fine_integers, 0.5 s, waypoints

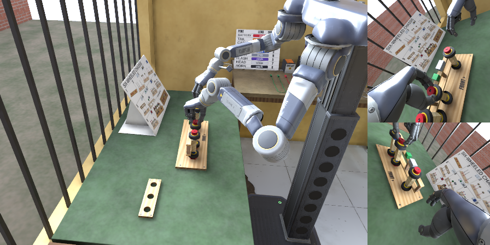R 442 -251 123, 0 0 -100, 82 58 0, 60, tips 15 9 124, 24 84 125, 6 84 126, -10 41 66, -21 39 59. L 464 45 152, 2 -1 -100, -77 64 -2, 19, tips 16 -29 124, 24 -63 126, 7 -62 125, -10 -43 56, -22 -42 51. Base. Camera 423 1048 776, 8 -84 -53, -99 -10 1
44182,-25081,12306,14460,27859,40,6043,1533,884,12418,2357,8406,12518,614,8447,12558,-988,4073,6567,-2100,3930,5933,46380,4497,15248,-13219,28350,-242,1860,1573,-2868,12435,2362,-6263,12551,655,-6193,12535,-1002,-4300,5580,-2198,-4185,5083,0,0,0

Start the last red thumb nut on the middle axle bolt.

44171,-25094,12309,14459,27856,27,6066,1551,897,12417,2353,8400,12513,613,8442,12562,-991,4076,6586,-2140,3928,5862,46502,4628,15109,918,31422,-346,387,1683,-4236,12049,2234,-5566,12341,614,-5643,12329,-1014,-4327,5569,-2160,-4185,5076,-10,3,0
